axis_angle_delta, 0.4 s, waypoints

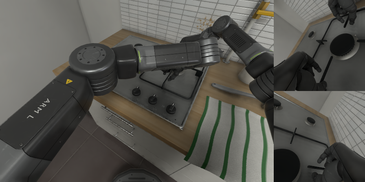R 711 -255 220, 3 14 -99, 79 60 12, 15, tips 15 26 124, 15 68 126, 6 43 73, -10 40 65, -22 40 58. L 533 -142 228, 4 15 -99, -92 -38 -9, 13, tips 15 -27 124, 15 -68 125, 6 -42 72, -10 -41 64, -22 -40 58. Base. Head 0 45. Camera 116 -3 611, 64 0 -76, 0 -100 0

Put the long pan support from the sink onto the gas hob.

right position: -0.3 0.2 6.7; rotation: -0.50 -0.72 0.47 0.1; gripper: 1.5; thumb: 0.1 -0.1 0.0; index: 0.0 -0.1 0.0; middle: 0.0 0.0 0.0; ring: 0.0 0.0 0.0; little: 0.0 0.0 0.0
left position: 0.0 0.4 7.0; rotation: 0.08 -0.56 0.82 0.1; gripper: 1.4; thumb: 0.0 0.1 0.0; index: -0.1 0.0 0.0; middle: 0.0 -0.1 0.2; ring: 0.0 0.1 0.2; little: 0.0 0.0 0.2
base: 0.0 0.0 0.0
